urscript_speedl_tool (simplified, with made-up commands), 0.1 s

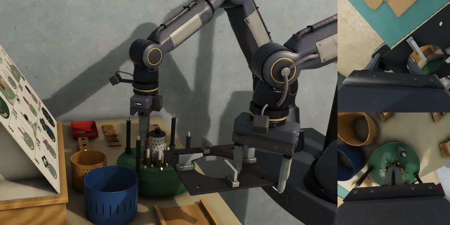R -46 421 962, 0 100 0, 24 0 97, 6. L 192 365 649, 1 100 1, -88 0 47, 75. Base. Camera 546, 2 35 94, 100 -5 0

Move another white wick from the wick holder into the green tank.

right: speedl(in_tool([-0.002, 0.002, 0.041, 0.00, 0.00, 0.00]), a=5)
right: rq_move(255)
left: speedl(in_tool([0.000, 0.000, 0.000, 0.00, 0.00, 0.00]), a=5)
left: rq_move(104)
set_base([0.000, 0.000, 0.00])
